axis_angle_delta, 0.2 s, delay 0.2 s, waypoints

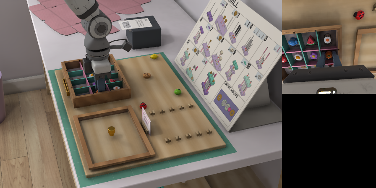R 530 57 34, -1 0 -100, -3 -100 0, 24. Base. Camera 281 -1076 795, 26 79 -56, 95 -32 -1

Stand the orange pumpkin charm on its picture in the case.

position: 0.0 0.0 0.0; rotation: 0.40 0.06 0.92 0.6; gripper: 2.7
base: 0.0 0.0 0.0
